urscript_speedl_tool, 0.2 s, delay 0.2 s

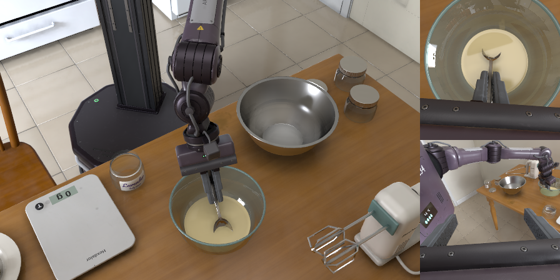R -505 449 1031, 95 30 -10, -14 9 -99, 110. L 1 790 550, 18 91 -38, -97 10 -21, 7. Camera 1619, -1 75 66, 100 1 0

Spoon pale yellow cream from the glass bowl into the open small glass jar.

speedl(in_tool([0.000, 0.000, 0.000, 0.00, 0.00, 0.00]), a=5) # right
rq_move(0) # right
speedl(in_tool([-0.014, 0.000, -0.038, -0.27, -0.23, 0.00]), a=5) # left
rq_move(254) # left
